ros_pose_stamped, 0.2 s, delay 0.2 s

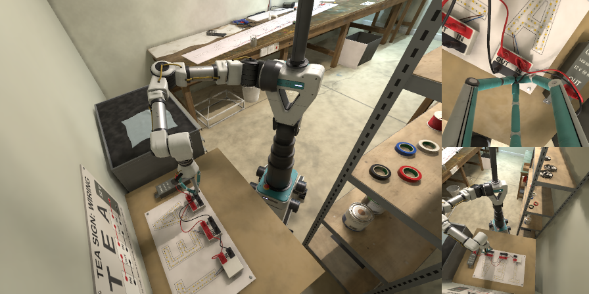R 547 -238 61, 5 -1 -100, -48 -88 -2, 2, tips 0 -7 198, 6 5 198, -5 4 197. Base. Camera 860 178 835, -56 -42 -72, -50 86 -11
pose: {position: {x: 0.5475, y: -0.2380, z: 0.0613}, orientation: {x: -0.968, y: 0.249, z: -0.027, w: 0.004}}
gripper: {position: 0.0018}
thumb: {thumb_x: 0.0000, thumb_y: -0.0073, thumb_z: 0.1975}
index: {index_x: 0.0065, index_y: 0.0049, index_z: 0.1983}
middle: {middle_x: -0.0052, middle_y: 0.0039, middle_z: 0.1974}
base: {forward: 0.0000, left: 0.0000, turn_left: 0.000}

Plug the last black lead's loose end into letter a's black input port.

pose: {position: {x: 0.5469, y: -0.2389, z: 0.0603}, orientation: {x: -0.968, y: 0.249, z: -0.025, w: 0.003}}
gripper: {position: 0.0000}
thumb: {thumb_x: 0.0000, thumb_y: -0.0101, thumb_z: 0.1975}
index: {index_x: 0.0065, index_y: 0.0034, index_z: 0.1968}
middle: {middle_x: -0.0062, middle_y: 0.0035, middle_z: 0.1968}
base: {forward: 0.0000, left: -0.0001, turn_left: 0.000}
